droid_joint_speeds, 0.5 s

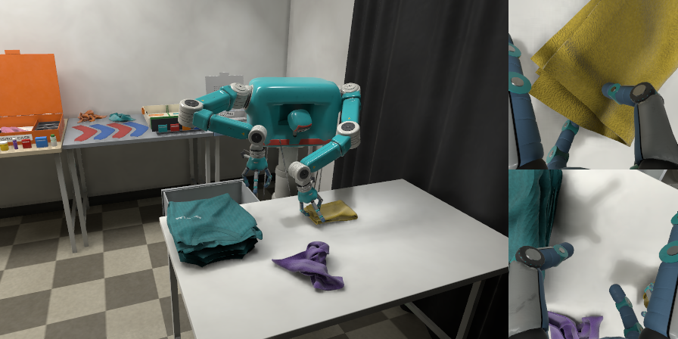R joints 69 61 -78 119 81 -78 -5, 384 -229 958, 0 1 -100, 21 98 1, 60, tips 0 -37 123, 96 0 109, 0 37 123, -96 0 108. L joints 74 -2 -91 52 78 -91 -8, 414 18 833, -8 38 -92, -17 91 39, 30, tips 0 22 123, 94 0 110, 0 -22 123, -93 0 111. Torso joints 525. Base. Camera 1773 -472 1615, -91 15 -39, 15 99 3

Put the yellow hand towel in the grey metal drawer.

[0.00, 0.00, 0.00, 0.00, 0.00, 0.00, 0.00, 0.52, 0.000, 0.000, 0.000, 0.000, 0.000, 0.000, 0.000, 0.000, 0.000, 0.000, 0.000, 0.000, 0.01, 0.04, 0.06, 0.08, 0.01, 0.27, 0.02, 0.76, 0.000, 0.000, 0.000, 0.002, 0.000, -0.001, 0.000, 0.000, 0.000, 0.000, 0.000, 0.000, 0.002, 0.000, 0.000, 0.000]
